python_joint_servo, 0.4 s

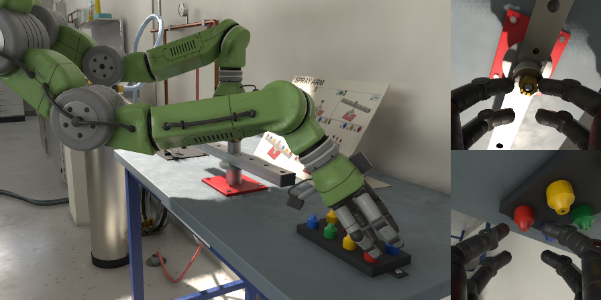R joints 32 4 32 64 150 72 85, 577 -547 54, 45 -45 -77, 71 71 0, 35, tips 18 -25 146, 18 25 146, -18 26 147, -18 -26 147. L joints -28 40 8 61 126 141 172, 576 -62 116, 0 0 -100, -95 -32 0, 23, tips 18 19 131, 18 -20 131, -18 -19 131, -18 19 130. Torso joints 750. Base. Camera 86 -923 328, 47 85 -23, 88 -48 1
right.servo_j([0.553, 0.073, 0.551, 1.116, 2.627, 1.248, 1.486])
right.gripper.move(0.035)
right.move_thumb(0.018, -0.025, 0.146)
right.move_index(0.018, 0.025, 0.146)
right.move_middle(-0.018, 0.026, 0.147)
right.move_ring(-0.018, -0.026, 0.147)
left.servo_j([-0.482, 0.699, 0.141, 1.067, 2.192, 2.454, 3.003])
left.gripper.move(0.023)
left.move_thumb(0.018, 0.019, 0.131)
left.move_index(0.018, -0.020, 0.131)
left.move_middle(-0.018, -0.019, 0.131)
left.move_ring(-0.018, 0.019, 0.130)
torso.move(0.750)
base.move(0.000, 0.000, 0.000)

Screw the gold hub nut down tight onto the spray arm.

right.move_index(0.018, 0.025, 0.147)
left.servo_j([-0.481, 0.697, 0.143, 1.069, 2.188, 2.459, 3.008])
left.gripper.move(0.019)
left.move_thumb(0.018, 0.016, 0.131)
left.move_index(0.018, -0.017, 0.131)
left.move_middle(-0.018, -0.016, 0.131)
left.move_ring(-0.018, 0.016, 0.130)
